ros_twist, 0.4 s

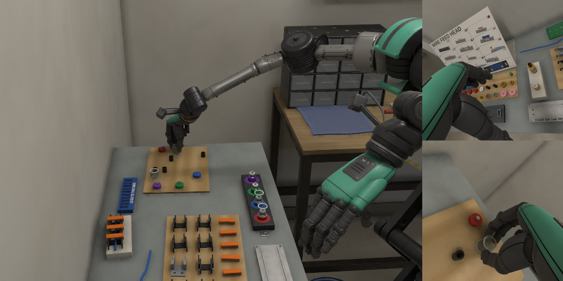R 479 -677 33, 1 0 -100, 6 -100 0, 19, tips 15 30 125, 24 66 125, 6 63 126, -10 41 66, -21 39 59. L 564 192 321, 0 0 -100, -100 0 0, 96, tips 15 12 123, 21 -106 124, 4 -106 125, -13 -107 122, -28 -104 102. Base. Camera 1029 693 827, -39 -79 -47, -90 44 0

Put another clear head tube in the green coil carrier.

right_twist: {linear: {x: -0.003, y: 0.008, z: 0.068}, angular: {x: 0.00, y: 0.00, z: 0.00}}
right_gripper: {position: 0.003}
right_thumb: {thumb_x: -0.002, thumb_y: 0.004, thumb_z: 0.000}
right_index: {index_x: -0.001, index_y: -0.005, index_z: 0.000}
right_middle: {middle_x: 0.000, middle_y: -0.008, middle_z: -0.001}
right_ring: {ring_x: 0.000, ring_y: 0.000, ring_z: -0.011}
right_little: {little_x: 0.001, little_y: 0.000, little_z: -0.008}
left_twist: {linear: {x: 0.000, y: 0.000, z: 0.000}, angular: {x: 0.00, y: 0.00, z: 0.00}}
left_gripper: {position: 0.096}
left_thumb: {thumb_x: 0.000, thumb_y: 0.000, thumb_z: 0.000}
left_index: {index_x: 0.000, index_y: 0.000, index_z: 0.000}
left_middle: {middle_x: 0.000, middle_y: 0.000, middle_z: 0.000}
left_ring: {ring_x: 0.000, ring_y: 0.000, ring_z: 0.000}
left_little: {little_x: 0.000, little_y: 0.000, little_z: 0.000}
cmd_vel: {linear: {x: 0.000, y: 0.000}, angular: {z: 0.000}}
